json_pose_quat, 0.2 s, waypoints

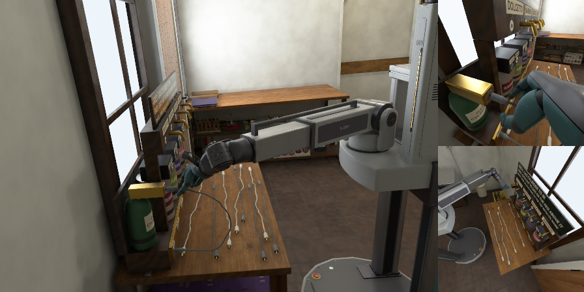R 787 246 293, 62 5 -78, 8 -100 0, 16, tips 15 23 122, 15 72 123, 6 36 87, -9 31 79, -18 32 70. Base. Camera 620 1231 798, 2 -94 -34, -100 1 -8
{"arm": {"position": [0.787, 0.246, 0.293], "rotation": [0.012, -0.944, -0.039, -0.328], "gripper": 0.016, "thumb": [0.015, 0.023, 0.122], "index": [0.015, 0.072, 0.123], "middle": [0.006, 0.036, 0.087], "ring": [-0.009, 0.031, 0.079], "little": [-0.018, 0.032, 0.070]}, "base": [0.000, 0.000, 0.000]}

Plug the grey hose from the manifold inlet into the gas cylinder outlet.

{"arm": {"position": [0.786, 0.247, 0.293], "gripper": 0.011, "thumb": [0.015, 0.028, 0.122], "index": [0.015, 0.070, 0.123], "ring": [-0.009, 0.031, 0.078], "little": [-0.018, 0.032, 0.071]}}
